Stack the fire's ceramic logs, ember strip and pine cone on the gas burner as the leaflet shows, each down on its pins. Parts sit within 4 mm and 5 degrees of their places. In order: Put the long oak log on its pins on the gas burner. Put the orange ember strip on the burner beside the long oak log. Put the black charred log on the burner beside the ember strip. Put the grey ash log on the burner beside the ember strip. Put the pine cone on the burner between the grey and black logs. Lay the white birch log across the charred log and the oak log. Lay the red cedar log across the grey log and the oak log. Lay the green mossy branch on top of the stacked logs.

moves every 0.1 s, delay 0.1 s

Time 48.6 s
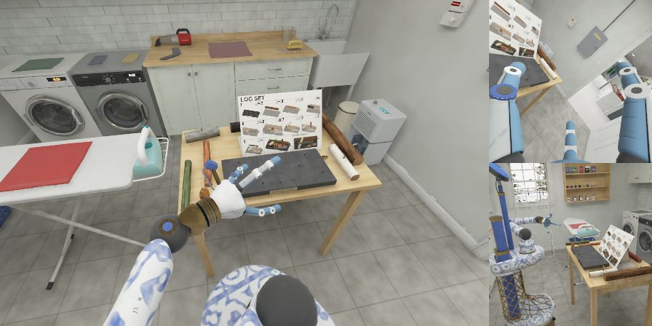C544 R509599338579507561560477424142t500418647i571541647m429541647e450603220 E472544

hold
R500497500
R500490500e500491500
R500482500e500482500
R501477500e500477500
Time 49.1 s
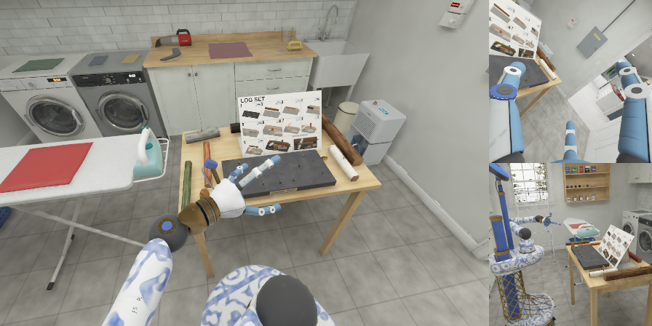C544 R509598338579507561560477424142t500418647i571541647m429541647e450603220 E472544

R501476500e500477500
R500477500e500478500
R500483500e500481500
R500492500e500489500
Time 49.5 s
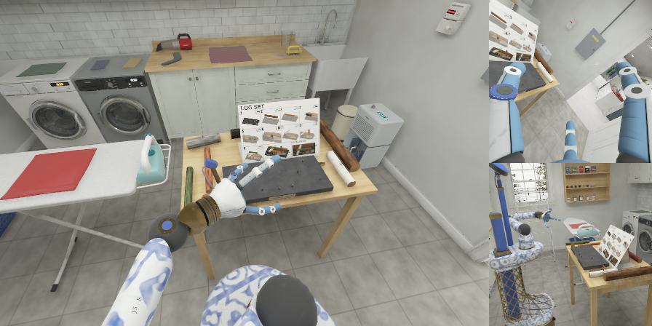C544 R509599338579507561560477424142t500418647i571541647m429541647e450603220 E472544

hold
hold
hold
hold
B501499499
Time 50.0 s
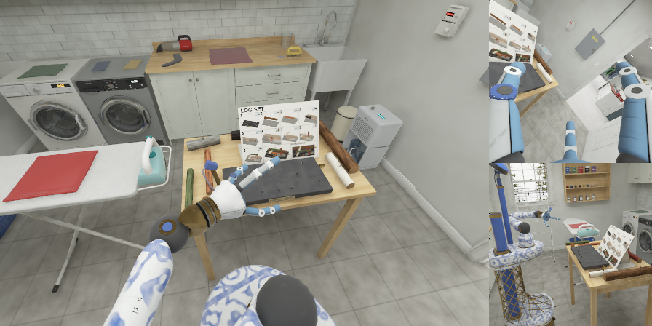C544 R509599338579507561560477424142t500418647i571541647m429541647e450603220 E472544

B504493496
B509484491
B515474485
B520466480
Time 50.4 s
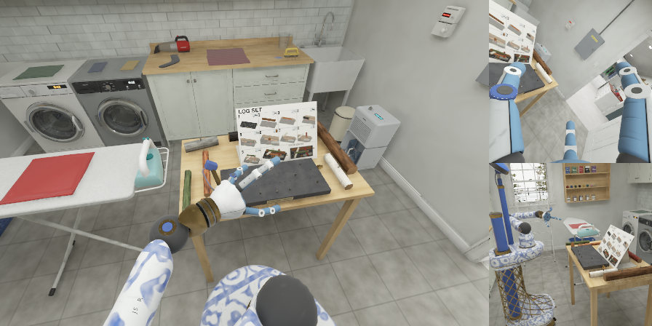C543 R509599338579507561560477424142t500418647i571541647m429541647e451603223 E472544

B523459477
B527453473
B530448470
B531444468
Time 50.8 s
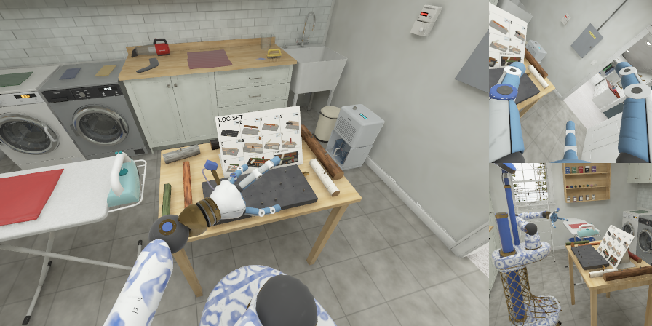C543 R509599338579507561560477424142t500418647i571541647m429541647e451603224 E472544

B532442467
B532442467
B531445468
R500499500 B529448470
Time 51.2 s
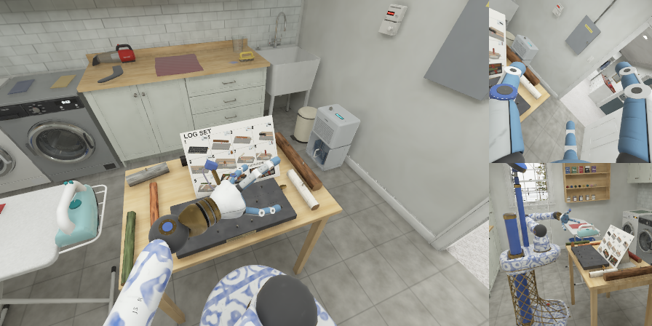C544 R509599338579507561560477424142t500418647i571541647m429541647e451603224 E472544

B527452472
B524458476
B520466480
B515474485
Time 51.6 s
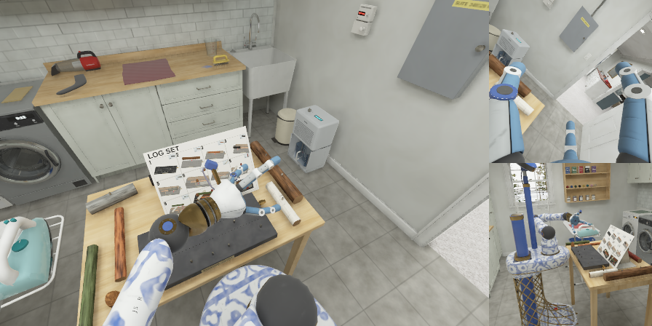C544 R509599338579507561560477424142t500418647i571541647m429541647e450603222 E472544

B510483490
B505492496
hold
hold
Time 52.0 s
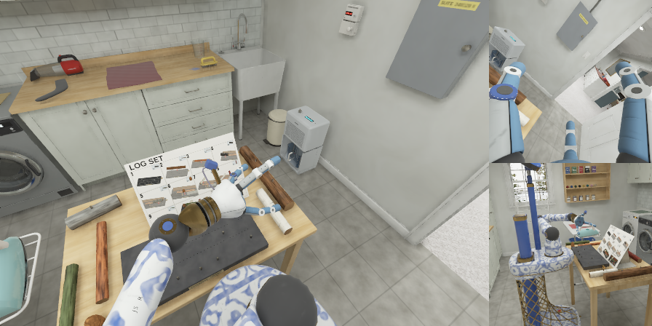C544 R509599338579507561560477424142t500418647i571541647m429541647e450603220 E472544

hold
hold
hold
R500500501499500500500
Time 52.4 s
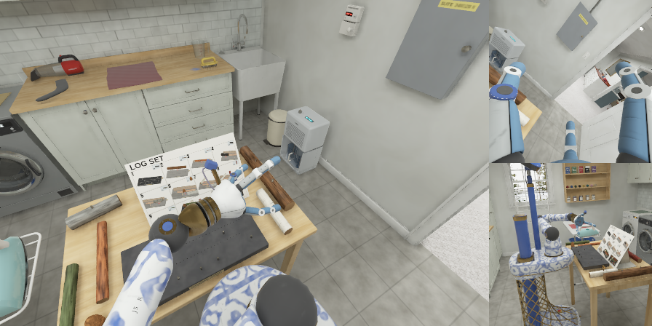C544 R509599338579507561560477424142t500418647i571541647m429541647e450603220 E472544

R499499502496499500500
R498499504492498500500e502485502
R498498506489498500500e501480506
R498497508487497500500e503474507
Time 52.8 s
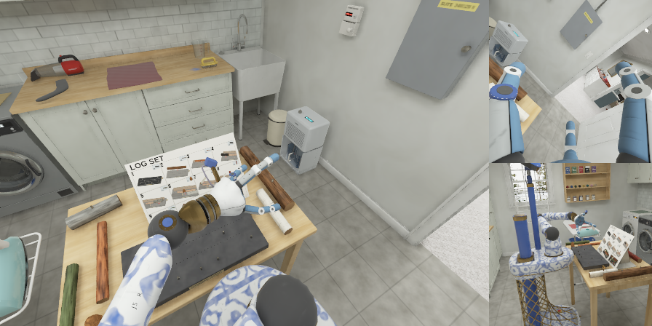C544 R508599340578515561562467429142t500418647i571541647m429541647e450597222 E472544

R498497509484496500500e506467508
R500495511481495499500e508461510
R501494513479493499500e511457514
R504493515477491500500e514455517
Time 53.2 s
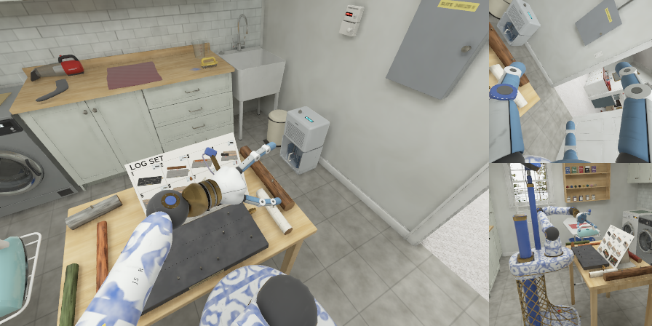C544 R508597344573531561567450445142t500418647i571541647m429541647e454580226 E472544

R509492517476490500500e518452521
R514491519475488500500e523450525
R518491521476486500500e529450528
R521492523478485502500e535452530
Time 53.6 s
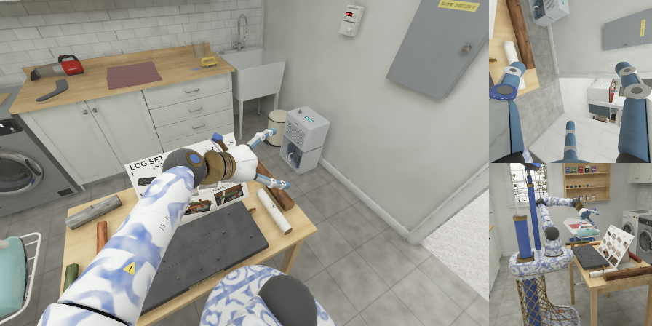C544 R513595352562555556575436480142t500418647i571541647m429541647e465558237 E472544

R524495526480484503500e541455533
R527498528483483504500e545459535
R530503530485484505500e549463538
R531509532487485507500
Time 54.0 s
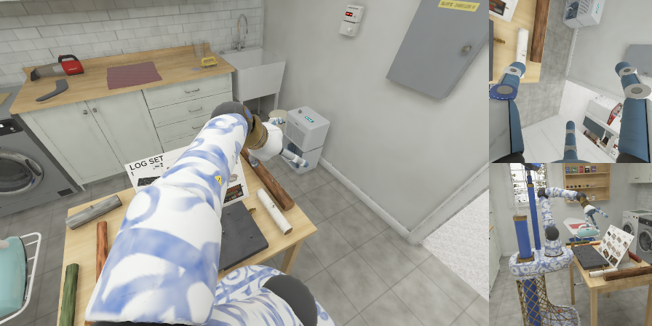C544 R523594364544574551579442516142t500418647i571541647m429541647e485539253 E472544

R526516536491487509500
R517522540495491511500e553484546
R507529543497495513500e552490549
R501537543497498513500
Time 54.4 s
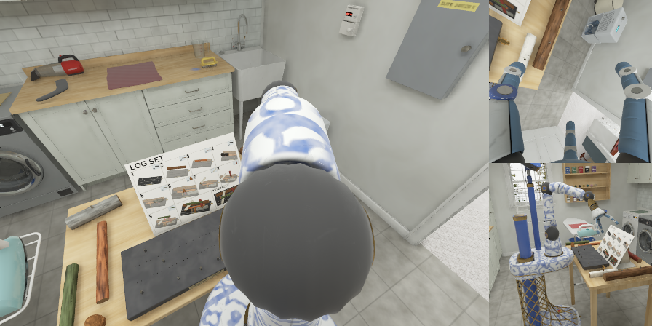C544 R531606384520586547585461535142t500418647i571541647m429541647e509531274 E472544

R497544542497500511500
R494549538496500509500e527510557
R492553534495500507500e517515556
R490555529495500505500e510518553
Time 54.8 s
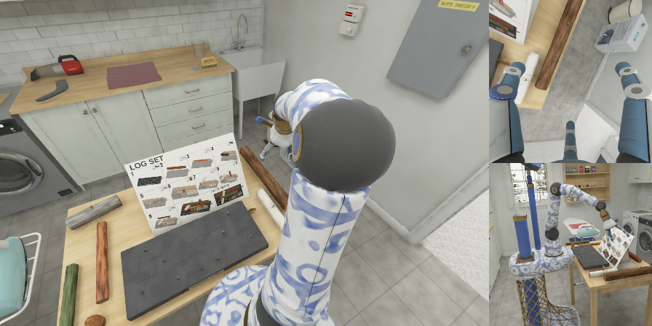C544 R528628399509591539589475537142t500418647i571541647m429541647e522535299 E472544

R490556524495500504500e506521550
R490554519495499502500e501522545
R490550514495499500500e497522539
R491546510496500499500e494521534
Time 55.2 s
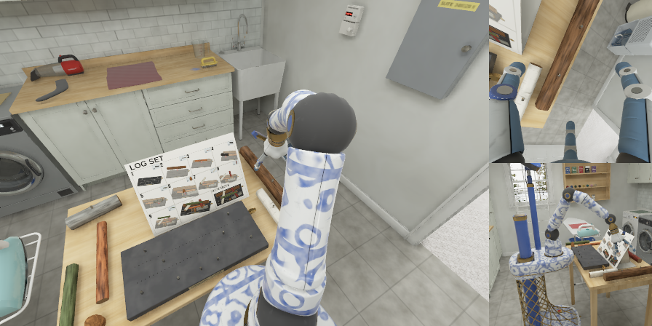C544 R525649406507595532589480540142t500418647i571541647m429541647e523545319 E472544

R492540507497500499500e493520528
R493533505497499499500e493517522
R495525503498499499500
R497518501498500499500
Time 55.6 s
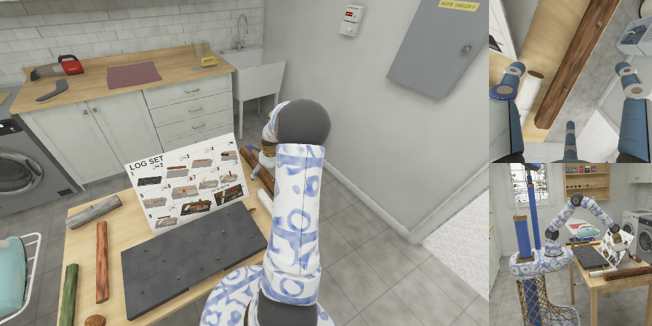C544 R523665409508596527589481542142t500418647i571541647m429541647e521553330 E472544

R498511501
hold
R500500500
hold
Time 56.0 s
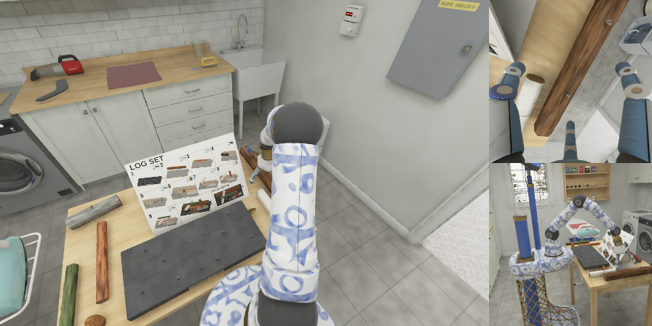C544 R522668409509596526589481542142t500418647i571541647m429541647e520554332 E472544

R500500500500499500500
Rt500502500i499499500m501499500
R500495503t500507500i494497500m506497500
R500490508t500512500i490494500m510494500
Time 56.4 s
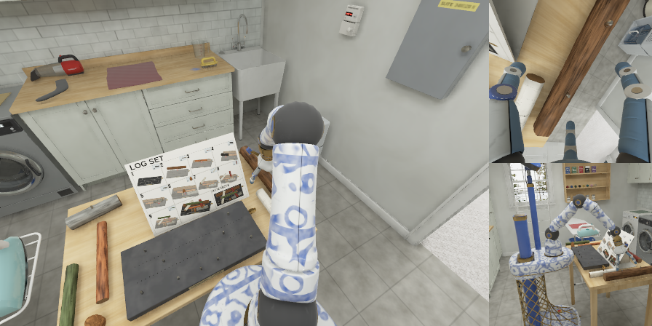C544 R522667410508596526588481543142t500421647i569540647m431540647e520554332 E472544

R501489519t500511500i490495500m510495500
R502491530t500509500i491495500m509495500
R502498536t500506500i491495500m509495500
R501505536t500504500i491494500m509494500
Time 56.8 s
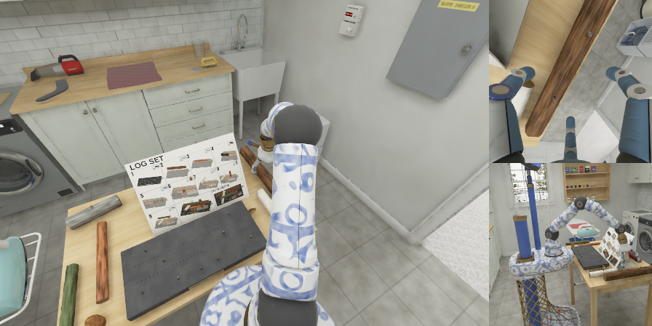C544 R523664421508596526589481543114t500434647i556533647m444533647e522560337 E472544

R501511526t500505500i491495500m509495500
R501513514t500507500i497498500m503498500
R500509505t500508500i497498500m503498500
Rt500508500i497498500m503498500
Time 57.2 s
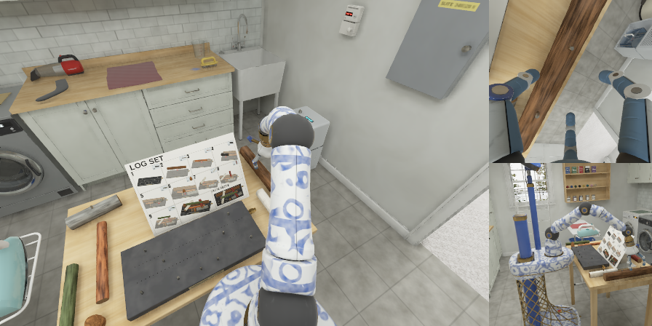C544 R523668429508596526588481543098t500442647i549528647m451528647e522567343 E472544

Rt500501500i492495499m508495499
Rt500497500i500500499m500500499
Rt500501500i500500499m500500499
R500500499t500506500i494497500m506497500
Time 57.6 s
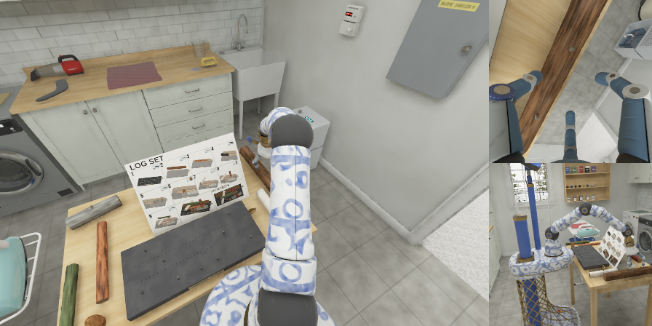C544 R523668429508596526588481543092t500444647i546526646m454526646e522567343 E472544

R499504495t500515499i481489498m519489498
R498509491t500500499i500500501m500500501
R498513490t500497500i507504501m493504501
R499517492t500494500
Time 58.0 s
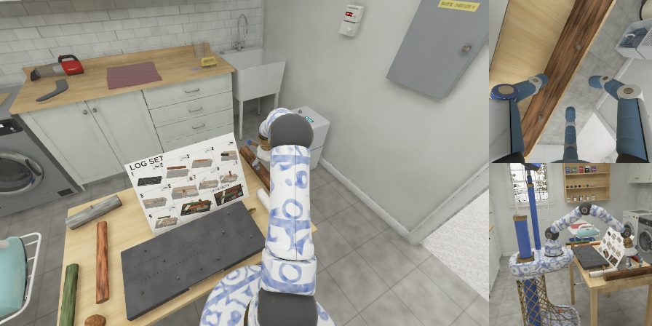C544 R522672426508596526588481542081t500449646i541523647m459523647e521567342 E472544

R499522496
R499524499t500502500i498499500m502499500
R500521500t500508500i492495500m508495500
R500515500t500512500i490494499m510494499
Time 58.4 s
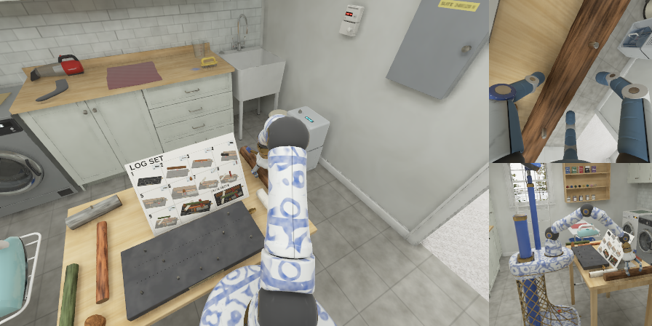C544 R522682425508596526588481543083t500450647i543525647m457525647e520571345 E472544

R500508499t500512500i490494500m510494500
R501503500500500499500t500502499i497499499m503499499
R501501500t500508498i490494497m510493497
Rt500517496i482488494m518487494
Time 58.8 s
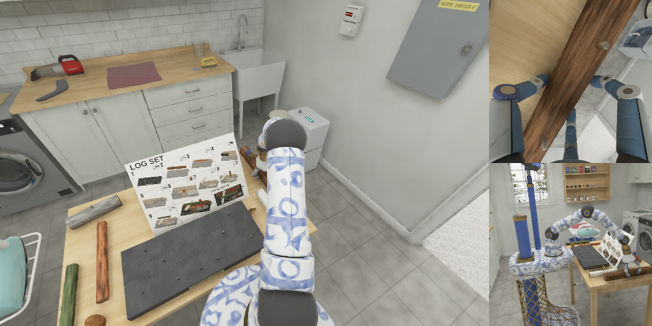C544 R522684425509596526588480543069t500454646i535521646m465522646e520572346 E472544

Rt500520496i481487494m519486494
Rt500524495i484486495m517485494
Rt500526494i490486496m512485495
Rt500524495i493485496m508484496
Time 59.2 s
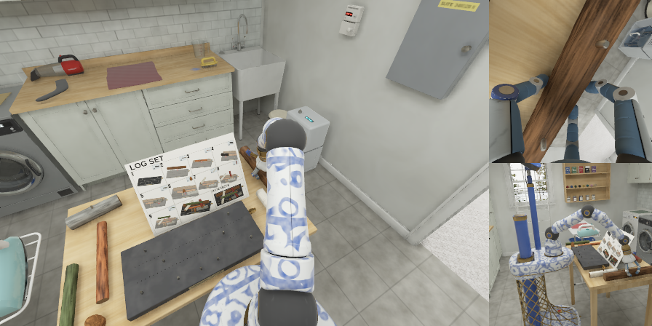C544 R522684425509596526588480543056t500454647i525518645m475519645e520572346 E472544

Ri494484496m507483496
Ri494483496m506482496
hold
Ri495483496m505482496
R500499500
R500489500i496483496m504482495
R500477500t500525494i497483496m503481495
R500469500i499483497m503482496
R500467499
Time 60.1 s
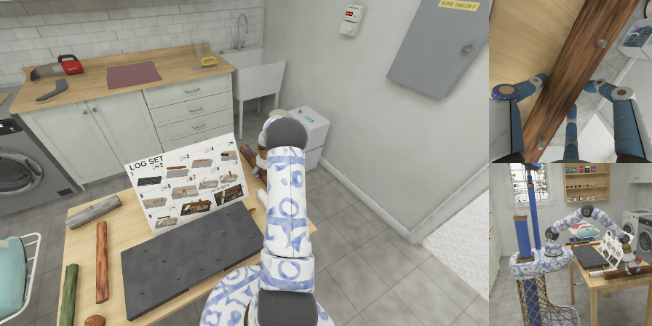C544 R522678425509596526588480543056t500452647i524517645m474517645e520568343 E472544

R500478499
hold
R500498500
hold
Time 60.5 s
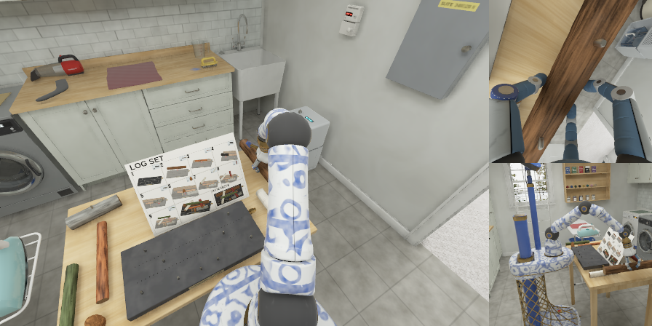C544 R522671425509596526588480543056t500452647i525516645m474517645e520565341 E472544

R500497500
R501490500
R501481500e507494495
R502468501e507489491
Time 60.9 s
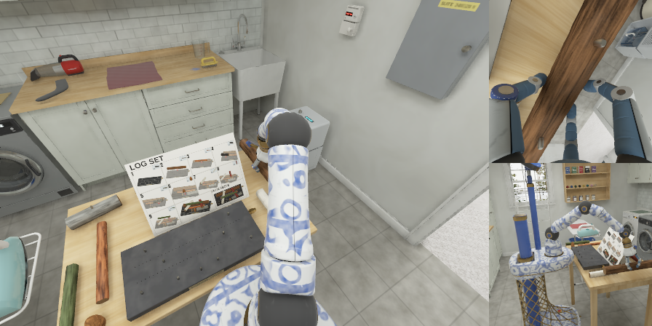C544 R523668425509596526588480543056t500452647i525516645m474517645e521564340 E472544

R503456501
R502447500
R501441498
R498438496
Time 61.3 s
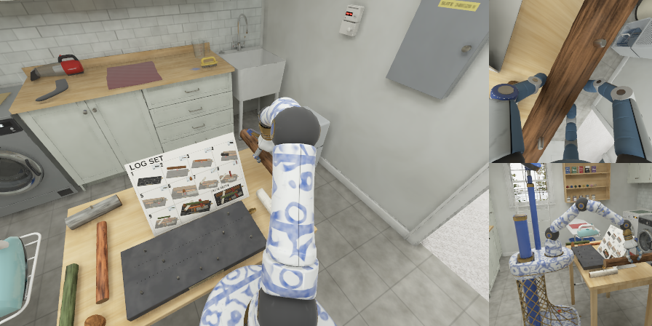C544 R524650425509596526588480543056t500451647i525516645m474517645e521556333 E472544

R496438494
R492440490499497500500
R488442486498494500500i500484496m502483496
R482445480497487500500
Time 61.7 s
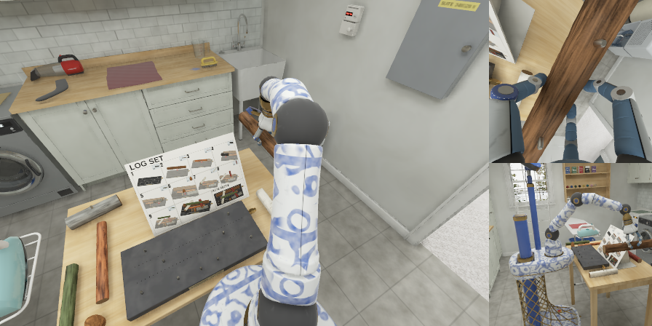C544 R520621421508596525586480547056t500451647i525516645m474517645e520549325 E472544

R477451474496480500500
R472460468496476500500
R467471465496475500500
R465483464496475500500
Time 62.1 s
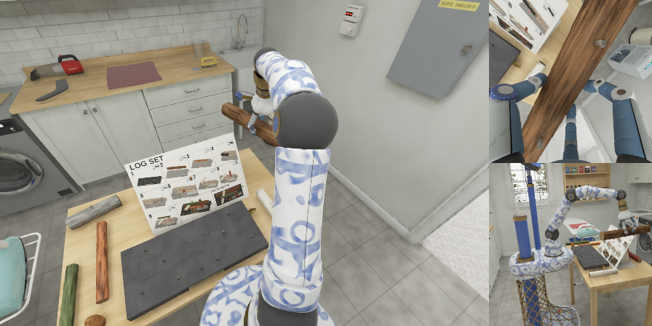C544 R510605410502597523569482570056t500451647i524516645m474516645e518541314 E472544

R464493464496475501500
R465502464497474501500e500489478
R465508465498474502500
R466513466498474502500
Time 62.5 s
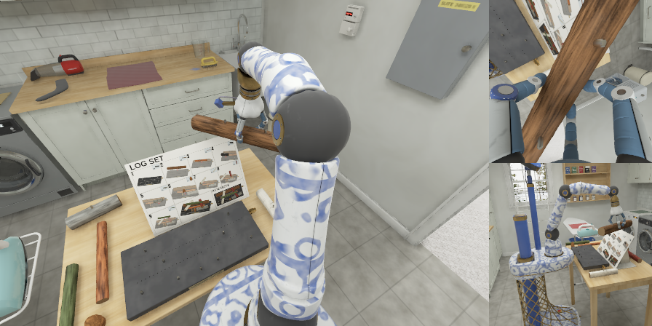C544 R494604394494598518537485592056t500451647i525516645m474516645e517536303 E472544

R466517467498474502500
R466521468499474502500
R467524469500475503500
R467528469501475503500
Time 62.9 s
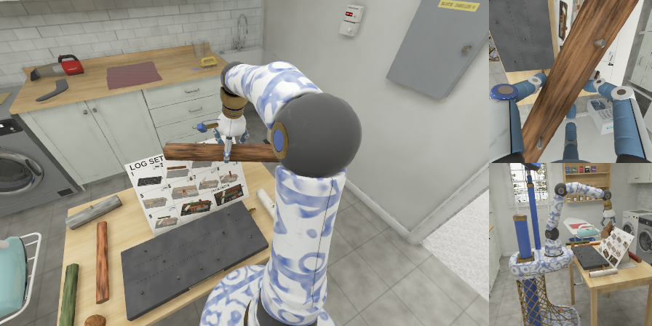C544 R477615378484598513495486599056t500451647i525516645m474516645e515534297 E472544

R467531470501475503500
R466535471501476503500
R467537472502478503500
R468540473501486503500i501485497m503484496
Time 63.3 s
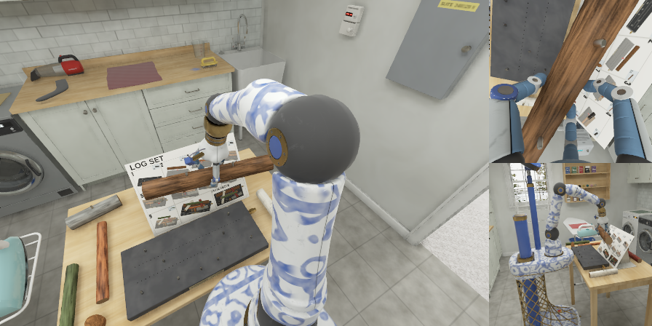C544 R464629367477597509464483592056t500451647i525516645m474516645e513534297 E472544

R469542475
R469545477
R471545480
R475543483
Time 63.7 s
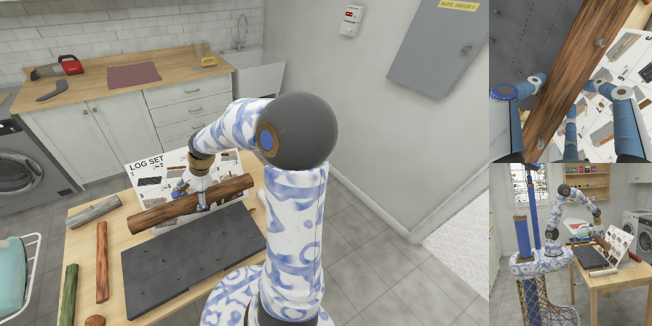C544 R450648357474596507457482588056t500451647i525516645m474516645e509538307 E472544

R479539487
R485529491
R490519494
R496509497500500500500
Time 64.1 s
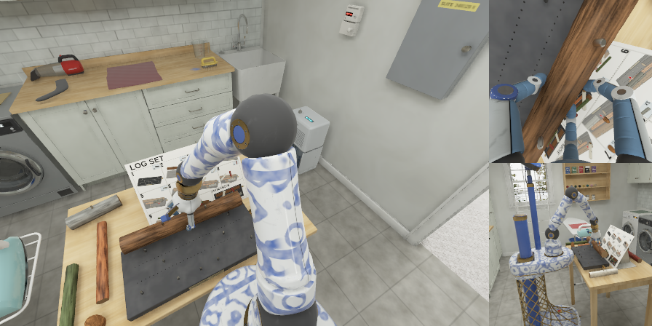C544 R442664352474596507457482588056t500451647i525516645m474516645e501543315 E472544

hold
hold
hold
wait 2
R502500499499500499500
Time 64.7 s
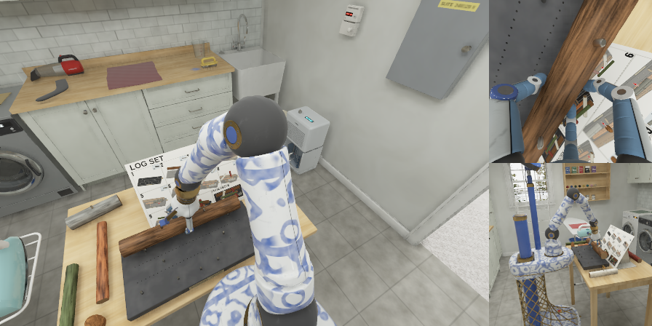C544 R441666351474596508457482588056t500451647i525516645m474516645e500544316 E472544

R504503498
R505505497499499499500
R504505498
R502505499
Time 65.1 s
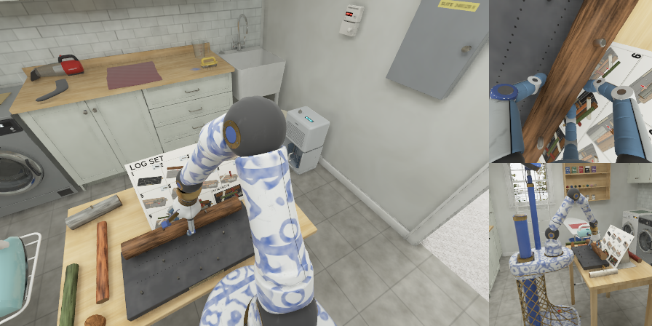C544 R443669351475597506456483588056t500451647i525516645m474516645e500545317 E472544

R501506499
R501506499
R501506499
R500505500
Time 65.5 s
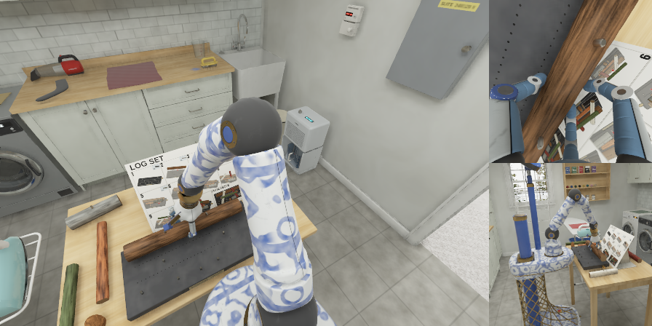C544 R443672350475597506456483588056t500451647i525516645m474516645e498546319 E472544

R500505500
hold
hold
R501500499t500521496i498492499m504492498
R501500498t500507499i500496499m501496499
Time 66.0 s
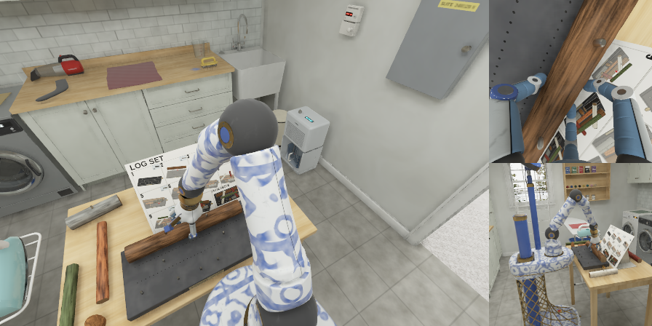C544 R443674351475597506456483588056t500451647i525516645m474516645e497547320 E472544

R501500498t500499500i501500500m499500500
R501500498t500498500m498499500
R501500498t500498500i502500500m498500500
Rt500498500i503500500m497500500
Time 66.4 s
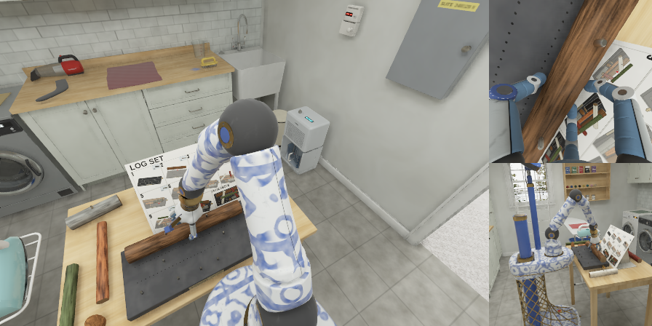C544 R443674350475597506456483588060t500449647i525518645m474519645e497547320 E472544

Rt500495500i509502501m492502501
Rt500492500i520508501m480507501
Rt500495500i523509501m478508501
Rt500499500i516507500m485506500
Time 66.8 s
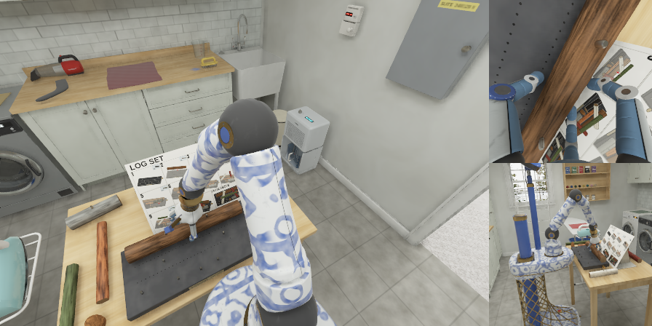C544 R443674350475597506456483588087t500442647i542525646m457524647e497547320 E472544

R500498500t500503500i504502500m496502500
R500491500t500504500i498499500m502500500
R500483500m503499500
R498475499500497500500t500508500i493496500m507496500
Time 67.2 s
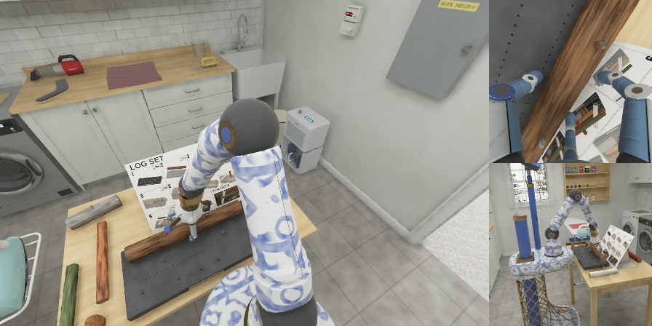C544 R443670350475597506456483588091t500446647i546526646m454527647e499545318 E472544

R493470498501493499500t500511500i489494500m511494500e512490486
R480471494502487498500t500510500i489494500m511494500
R465474490503482497500t500501500i498499500m502499500
R453480486504477497500t500506499i492496499m508496499
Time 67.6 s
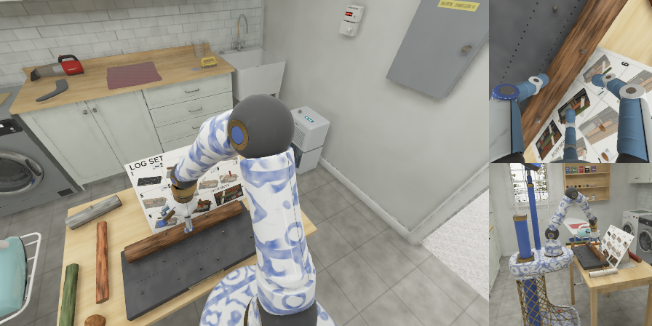C544 R435658347477597505440482578069t500456647i536521646m464521647e500542312 E472544

R447486483504474497500t500503500i498499500m502499500
R445492483504472497500t500505500
R444497483504470497500t500505499i494496499m506496499
R444501483504470497500t500512497i486492496m515491496
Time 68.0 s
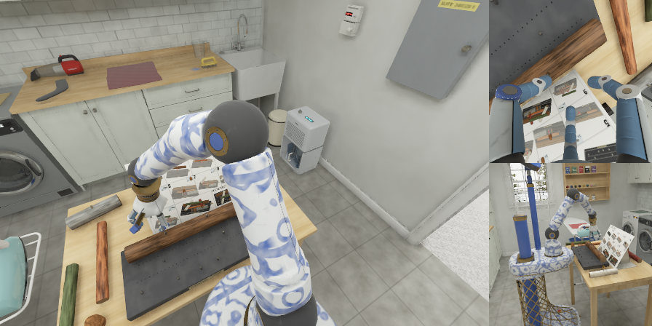C544 R411654340481598501412482545061t500461646i533519646m467519646e487548317 E472544

R444503483503470497500t500501500i501501500m499500500
R445507482503470498500t500497501
R446511483503470499500m491505502
R447516484503471499500i504502501
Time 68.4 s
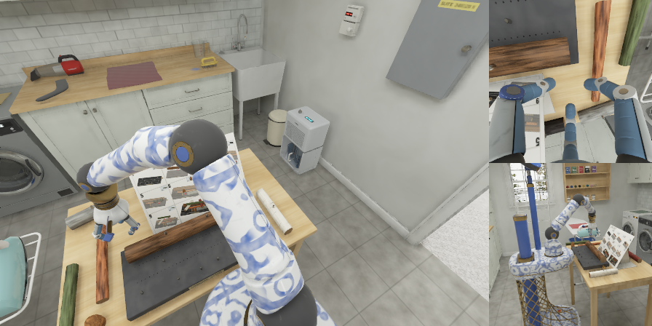C544 R390656333485599498401485505057t500463646i532519646m469518646e470562322 E472544

R450521485502473499500
R458526487502477500500
R469529490502481501500
R482525495501487501500
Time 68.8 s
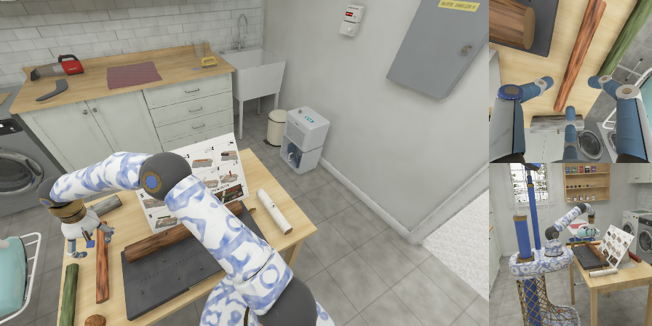C544 R370665327489599495406488467061t500461646i534520646m466519646e453581320 E472544

R493519498501492500500
R498510500
R500503500500499501500
hold
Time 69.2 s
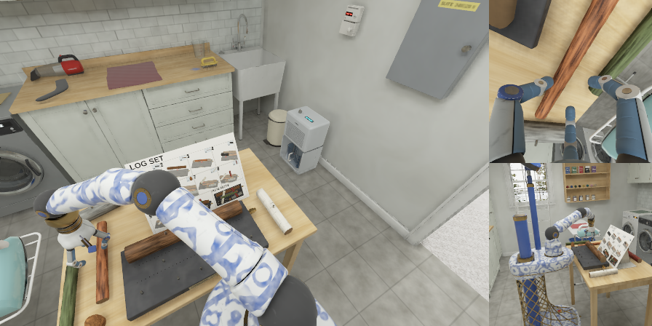C544 R367672326489599495411488457061t500461646i534520646m466519646e451586320 E472544

hold
R500500500
hold
R500504500
R501512499500499500500e499507504
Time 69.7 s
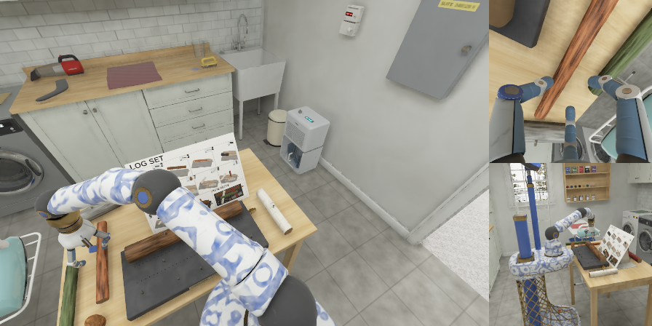C544 R366673326489599494411488457061t500461646i534520646m466519646e450586320 E472544

R502520498e497510504
R501527499e496514503
R500526499t500505500i496497500m505498500
R500521500500500500500t500511500i491495500m510495500
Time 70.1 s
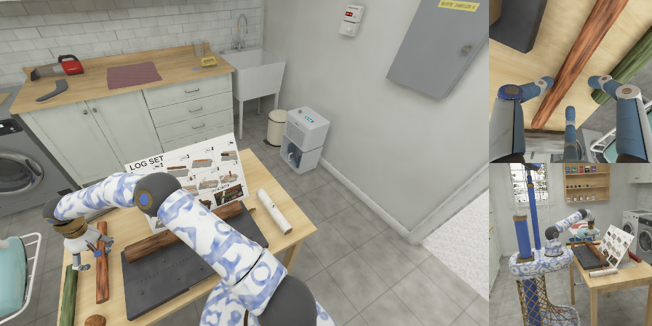C544 R367684326489599494411488456060t500462646i533519646m467519646e449592322 E472544

R501513500t500512500i490494500m510494500
Rt500499500i490494500m510494500
Rt500502500i498498500m501498500
Rt500508497i494495497m506495497
